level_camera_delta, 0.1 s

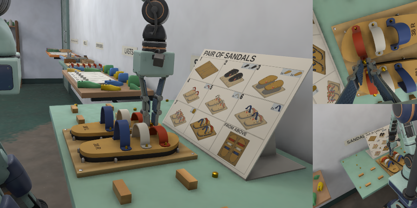R -5 212 713, 0 100 0, -91 0 -41, 12. Base. Camera 283, 1 23 97, 100 -5 0

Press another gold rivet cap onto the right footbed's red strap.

R501501499500500500488 B500500500
